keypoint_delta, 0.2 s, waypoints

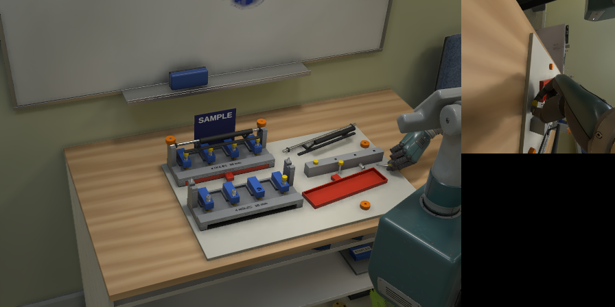R 532 1171 1531, -62 76 22, -33 0 -94, 3, tips 15 34 124, 16 59 125, 6 44 67, -10 40 59, -21 40 54. Camera 1197, 3 60 80, 100 -4 0

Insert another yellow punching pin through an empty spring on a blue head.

R489479490501502496503502504t501508497i501493498m500500497r500500499l500501498
